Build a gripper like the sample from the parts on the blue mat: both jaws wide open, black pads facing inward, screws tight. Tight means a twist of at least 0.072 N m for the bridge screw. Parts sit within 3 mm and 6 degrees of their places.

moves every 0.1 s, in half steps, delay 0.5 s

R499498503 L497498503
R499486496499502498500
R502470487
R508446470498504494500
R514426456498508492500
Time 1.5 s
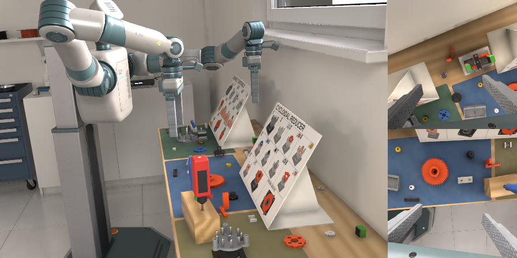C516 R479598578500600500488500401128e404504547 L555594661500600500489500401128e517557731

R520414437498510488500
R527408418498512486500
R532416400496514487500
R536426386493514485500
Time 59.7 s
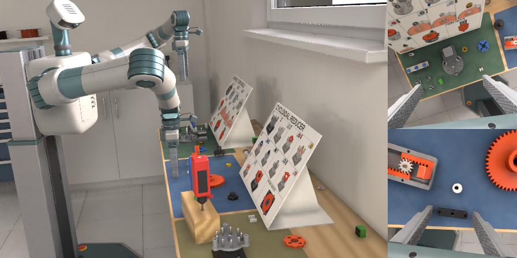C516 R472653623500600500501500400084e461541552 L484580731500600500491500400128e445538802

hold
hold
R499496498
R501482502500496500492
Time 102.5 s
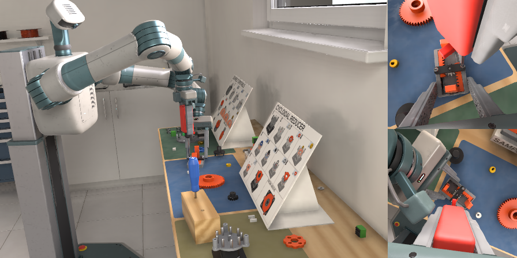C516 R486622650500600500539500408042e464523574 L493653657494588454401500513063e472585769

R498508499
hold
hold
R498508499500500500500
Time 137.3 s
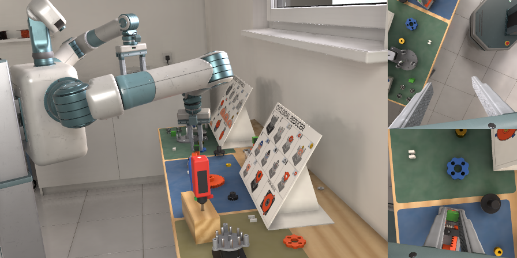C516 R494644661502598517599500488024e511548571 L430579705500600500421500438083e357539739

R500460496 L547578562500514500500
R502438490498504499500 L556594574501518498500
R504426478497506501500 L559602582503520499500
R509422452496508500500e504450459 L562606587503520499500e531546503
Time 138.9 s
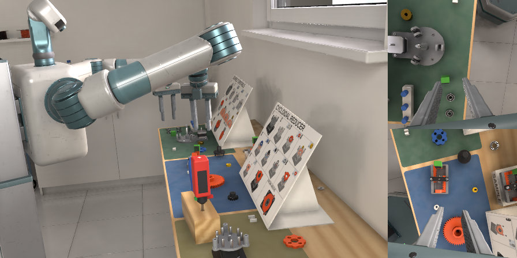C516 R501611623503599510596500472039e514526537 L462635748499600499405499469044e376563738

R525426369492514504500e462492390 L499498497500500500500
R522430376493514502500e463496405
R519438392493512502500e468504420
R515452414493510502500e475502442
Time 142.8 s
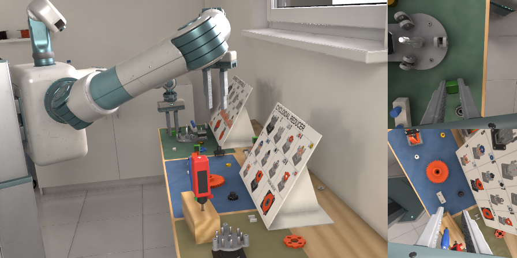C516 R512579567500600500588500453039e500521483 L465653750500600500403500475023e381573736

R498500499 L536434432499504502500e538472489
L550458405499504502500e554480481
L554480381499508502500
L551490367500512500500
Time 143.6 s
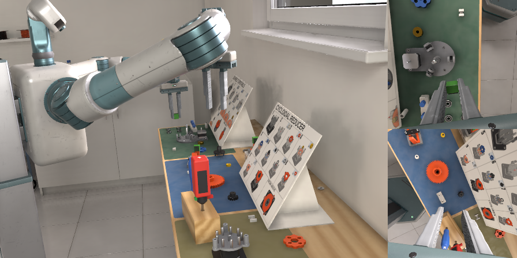C516 R512579567500600500588500453039e500521483 L472628737500600500403500477023e385561736

L521494352497524501500e569492464
L519496351497524501500
L521498352497522501500
L520502354500518500500
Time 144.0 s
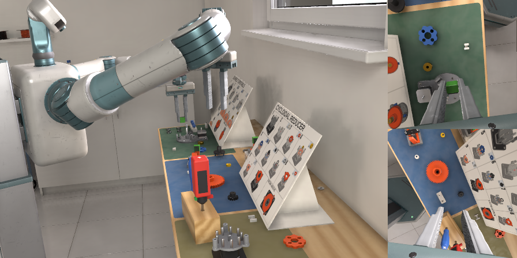C516 R512579567500600500588500453039e500521483 L479627712500600501401500488023e395561732

L520510354500514500500
L522516355498512499500
L522522359498508499500e581514430
L519526366e575512430
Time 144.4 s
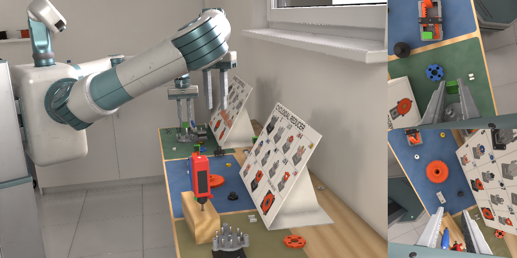C516 R512579567500600500588500453039e500521483 L483626686500600500400500502023e406559726

L515526384
L514524405
L508524437
L505524463
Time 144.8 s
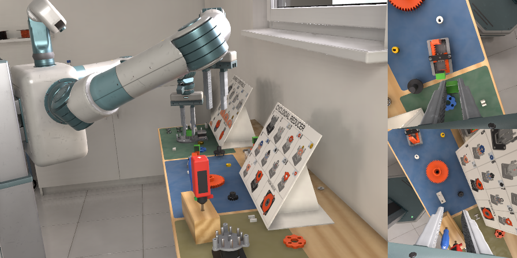C516 R512579567500600500588500453039e500521483 L487628660500600500401499511023e420561716

L499518485
L498508495
hold
hold
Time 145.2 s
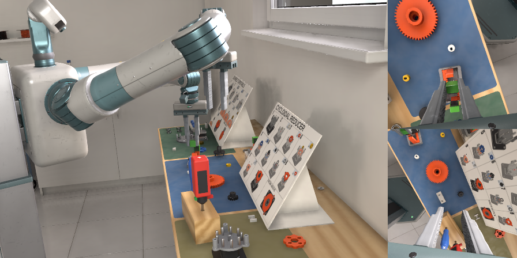C516 R512579567500600500588500453039e500521483 L491633640499600500401499512023e433563704

hold
hold
hold
L497500503
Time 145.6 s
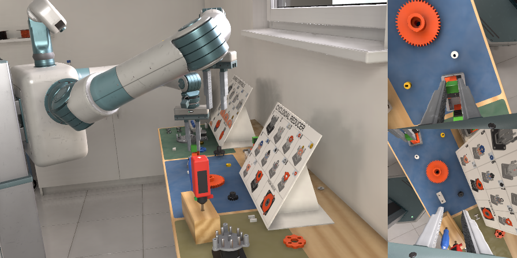C516 R512579567500600500588500453039e500521483 L491636637500600500401500512023e435565701

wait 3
L497500503
L498504506
L497506508501502498500
L498508506
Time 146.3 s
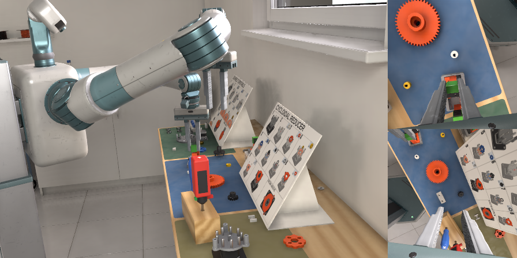C516 R512579567500600500588500453039e500521483 L491637637500600500401500512023e435566701

L497508503
L497508501
L497508501
L497508501
L497508501
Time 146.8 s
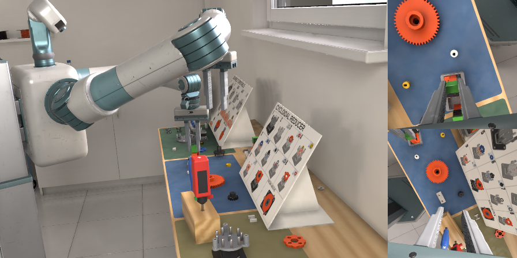C516 R512579567500600500588500453039e500521483 L491637638500600500401500512023e434566702

hold
hold
hold
hold
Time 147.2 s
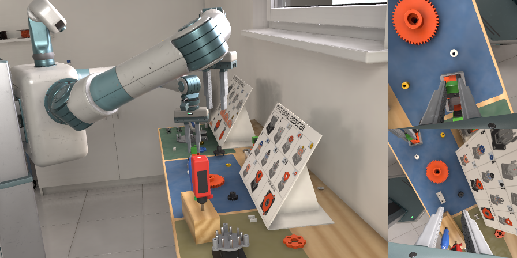C516 R512579567500600500588500453039e500521483 L491639638500600500401500513023e434567702

hold
hold
L496508499
L497518497
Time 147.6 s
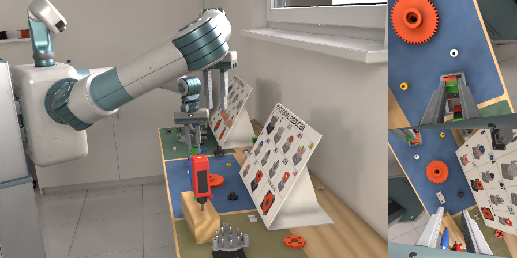C516 R512579567500600500588500453039e500521483 L491640638500600500401500513023e434568702

L497524497
L499520497
hold
hold
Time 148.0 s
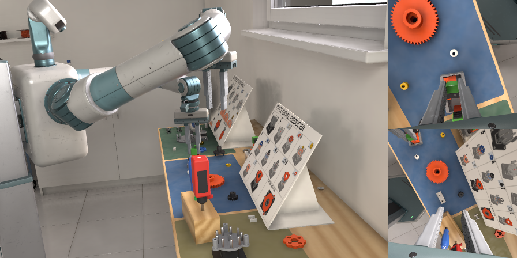C516 R512579567500600500588500453039e500521483 L491640638500600500401500513023e434568702

hold
L497502501
hold
L497502501500500500540
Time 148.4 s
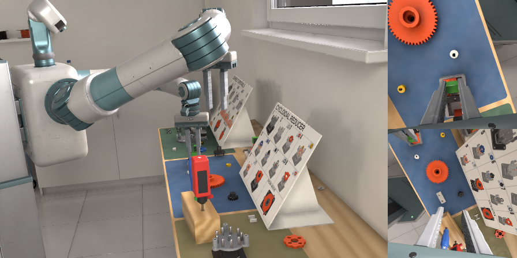C516 R512579567500600500588500453039e500521483 L491644638500600500401500513023e434570701

L497502501500500500540
L498500499500500500531
hold
L496494499
L496478500
L497458503
L498434510
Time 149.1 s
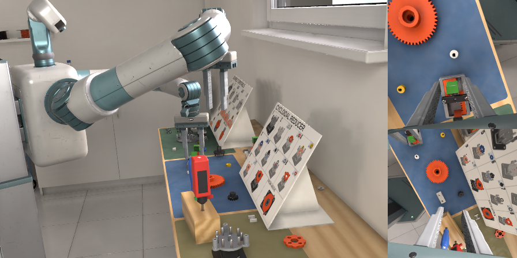C516 R512579567500600500588500453039e500521483 L491644638500600500401500513063e434571701

L500420517
L500410523
L500410528e493442508
L499424525
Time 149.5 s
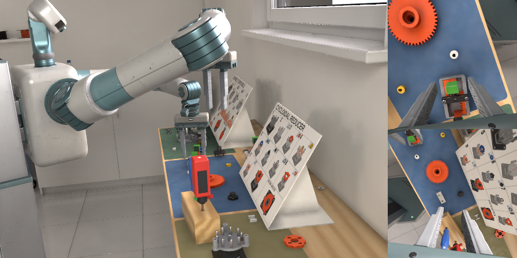C516 R512579567500600500588500453039e500521483 L491644638500600500401500513066e434570701

L499442519
L498466510
hold
hold
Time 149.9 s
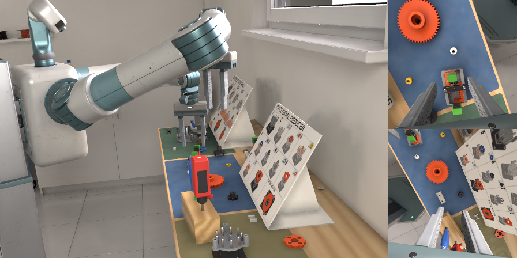C516 R512579567500600500588500453039e500521483 L491631640501600500401500513066e433563703

hold
hold
hold
hold
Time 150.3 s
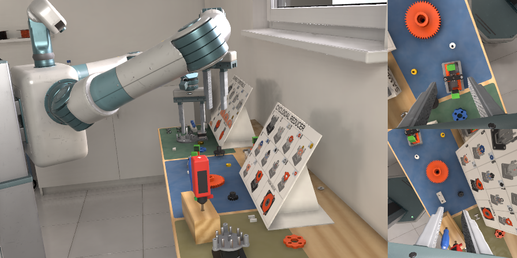C516 R512579567500600500588500453039e499521483 L491620644500600500401500513066e432555704

hold
hold
L497498501
hold
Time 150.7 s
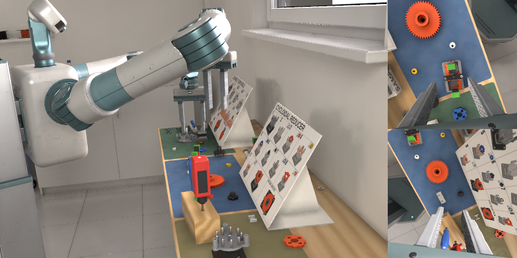C516 R512579567500600500588500453039e499521483 L492619644500600500401500513066e432555704

hold
hold
hold
hold
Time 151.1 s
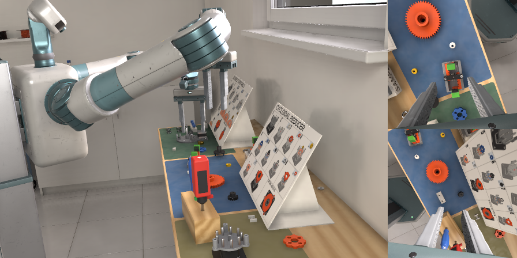C516 R512579567500600500588500453039e499521483 L491619644500600500401500513066e432555704

done
